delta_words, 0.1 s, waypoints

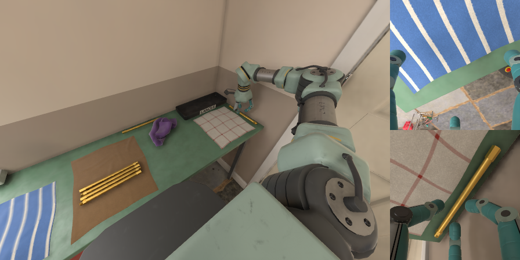R 280 464 640, 21 97 15, 79 -26 56, 35, tips 0 -26 146, 22 13 147, -22 13 146. L -550 472 -73, 0 100 0, 82 0 57, 142, tips 0 82 147, 71 -41 147, -71 -41 147. Base. Head -35 45. Camera 1263, 0 71 71, 100 0 0

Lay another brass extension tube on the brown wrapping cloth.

R right 15 down 10 away 10 open 1t500500500i500500500m500500500 L left 1 tipaway 0 B500499500 E502500
